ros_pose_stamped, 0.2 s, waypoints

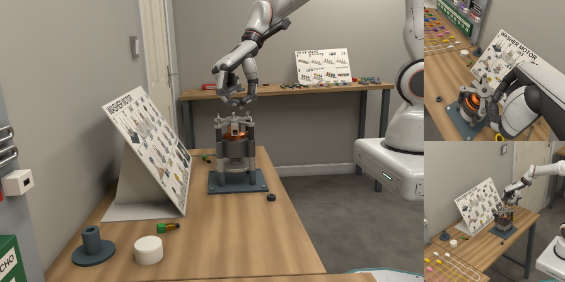R 534 -52 1005, -7 19 -98, 90 43 2, 0, tips 25 53 154, 26 77 157, 9 64 89, -15 61 79, -31 59 72. Base. Camera 599 871 1165, 2 -96 -27, -100 0 -6
pose: {position: {x: 0.5335, y: -0.0518, z: 1.0045}, orientation: {x: -0.531, y: -0.841, z: -0.061, w: 0.082}}
gripper: {position: 0.0000}
thumb: {thumb_x: 0.0246, thumb_y: 0.0535, thumb_z: 0.1539}
index: {index_x: 0.0265, index_y: 0.0770, index_z: 0.1568}
middle: {middle_x: 0.0094, middle_y: 0.0644, middle_z: 0.0887}
ring: {ring_x: -0.0146, ring_y: 0.0607, ring_z: 0.0793}
little: {little_x: -0.0315, little_y: 0.0593, little_z: 0.0722}
base: {forward: 0.0000, left: 0.0000, turn_left: 0.000}

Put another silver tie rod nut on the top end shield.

pose: {position: {x: 0.5238, y: -0.0114, z: 1.0140}, orientation: {x: -0.464, y: -0.880, z: -0.052, w: 0.092}}
thumb: {thumb_x: 0.0253, thumb_y: 0.0577, thumb_z: 0.1518}
index: {index_x: 0.0270, index_y: 0.0728, index_z: 0.1534}
middle: {middle_x: 0.0094, middle_y: 0.0645, middle_z: 0.0887}
ring: {ring_x: -0.0140, ring_y: 0.0605, ring_z: 0.0792}
little: {little_x: -0.0309, little_y: 0.0593, little_z: 0.0721}
base: {forward: 0.0002, left: 0.0004, turn_left: 0.000}
